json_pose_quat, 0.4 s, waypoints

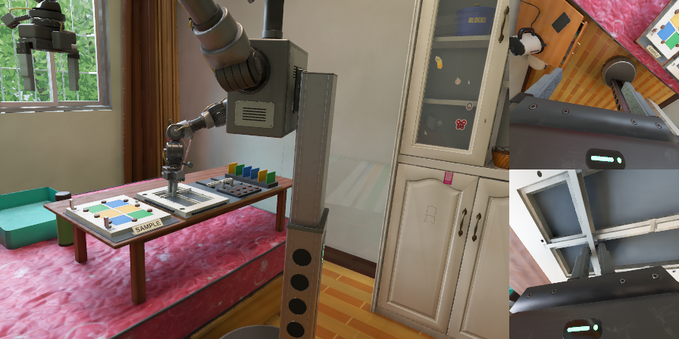R 553 -252 820, 9 -5 -99, -92 37 -11, 18. L 420 507 1311, 0 0 -100, 0 -100 0, 110. Base. Camera -244 1153 1337, 27 -93 -24, -96 -29 5
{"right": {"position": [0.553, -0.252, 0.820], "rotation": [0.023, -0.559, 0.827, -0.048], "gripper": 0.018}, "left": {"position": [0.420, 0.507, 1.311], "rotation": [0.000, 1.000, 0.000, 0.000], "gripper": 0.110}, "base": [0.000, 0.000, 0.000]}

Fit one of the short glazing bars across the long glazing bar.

{"right": {"position": [0.547, -0.250, 0.814], "rotation": [0.076, -0.553, 0.824, -0.095], "gripper": 0.000}}
